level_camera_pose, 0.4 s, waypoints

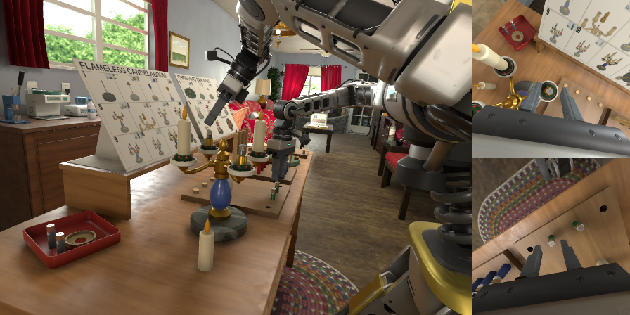R 157 261 864, 0 100 0, -59 0 -81, 38. L -62 80 720, -50 87 1, 2 0 100, 38. Base. Camera 340, 2 24 97, 100 -7 0
R539565466500600500441500419038 L485520430450587501502500600038 B500500500

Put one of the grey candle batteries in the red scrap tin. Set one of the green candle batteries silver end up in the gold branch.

R539573466500600500441500419038 L485527430450587501502500600038
